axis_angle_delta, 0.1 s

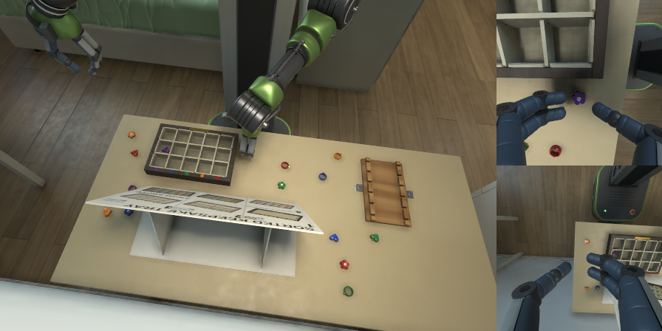R 323 -380 254, 0 0 -100, -13 99 0, 22, tips 0 -20 146, 12 19 146, -12 19 146. L 337 32 17, 4 -2 -100, -99 12 -5, 33, tips 0 25 129, 12 -24 131, -12 -24 131. Base. Camera 797 56 730, -48 -3 -88, -11 99 3

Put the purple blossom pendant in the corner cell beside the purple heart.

right gripper: 2.2; thumb: 0.0 0.1 0.0; index: 0.0 0.0 0.0; middle: 0.0 0.0 0.0
left position: 0.0 -0.1 -1.1; rotation: 0.43 0.62 0.65 3.3; gripper: 2.3; thumb: 0.0 -0.4 0.0; index: 0.0 0.4 0.0; middle: 0.0 0.4 0.0
base: 0.0 0.0 0.0
